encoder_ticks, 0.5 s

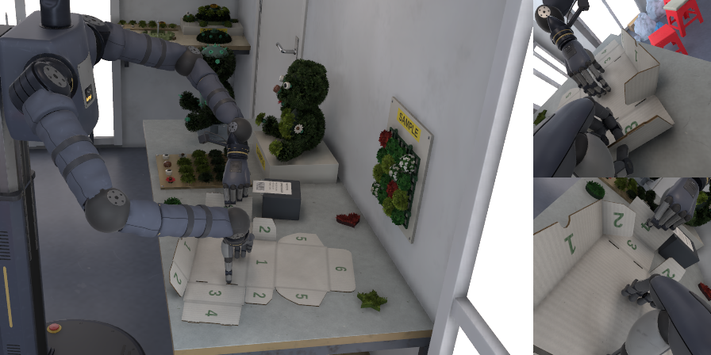R joints 46 43 -68 77 99 -55 -73, 511 -181 15, 3 2 -100, 4 100 2, 94, tips 15 -8 124, 21 101 125, 4 101 125, -12 102 122, -28 100 104. L joints 69 35 -100 86 108 -39 -56, 490 62 54, 0 -4 -100, 0 100 -4, 0, tips 17 -36 106, 20 -51 104, 6 -47 62, -10 -42 56, -22 -42 51. Torso joints 771. Base. Camera 542 -1702 1038, 2 89 -45, 100 1 7
2575,2534,1271,2925,3177,1422,1220,94,15,-8,124,21,101,125,4,101,125,-12,102,122,-28,100,104,2836,2442,908,3023,3278,1607,1408,0,17,-36,106,20,-51,104,6,-47,62,-10,-42,56,-22,-42,51,771,0,0,2048

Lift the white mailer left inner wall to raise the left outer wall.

2575,2519,1256,2898,3165,1409,1214,79,14,-3,125,21,101,125,7,95,128,-12,103,122,-28,102,104,2970,2320,826,3040,3178,1556,1668,0,21,-60,90,22,-40,95,6,-45,62,-10,-43,56,-21,-41,51,770,0,0,2048
